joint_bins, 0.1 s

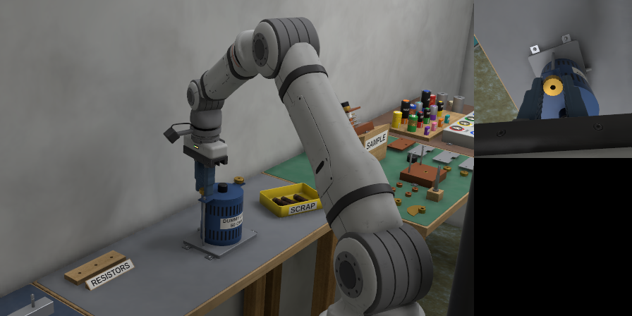R joints 38 46 78 0 56 -102, 567 -396 963, 0 0 -100, 90 -44 0, 23. Torso joints 541. Camera -109 852 1603, 40 -84 -37, -90 -44 4

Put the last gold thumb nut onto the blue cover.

128 128 128 128 128 128 31 128
